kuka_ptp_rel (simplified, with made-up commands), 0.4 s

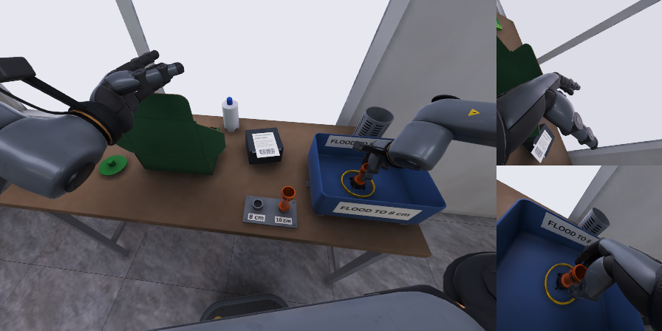R joints 58 116 -75 128 -121 54 -98, 431 -400 108, -1 0 -100, 81 -58 0, 46, tips 16 16 123, 26 78 125, 6 78 125, -13 40 67. L joints 14 57 6 144 -142 52 -37, 492 90 407, 51 -85 14, -84 -47 26, 96, tips 17 13 122, 29 -106 123, 6 -107 125, -18 -107 121. Torso joints 580. Base. Camera 124 -10 569, 62 -8 -78, -13 -99 0

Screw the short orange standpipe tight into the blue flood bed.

R: PTP_REL {A1 -0.03, A2 0.20, A3 0.04, A4 0.03, A5 0.12, A6 -0.13, A7 -0.13}
R: GRIP(37.1)
R: SET_thumb({thumb_x -0.1, thumb_y 4.3, thumb_z 0.0})
R: SET_index({index_x -1.0, index_y -5.9, index_z 0.0})
R: SET_middle({middle_x 0.0, middle_y -5.0, middle_z 0.1})
L: PTP_REL {A1 -0.02, A2 0.00, A3 0.07, A4 0.10, A5 0.00, A6 0.07, A7 0.03}
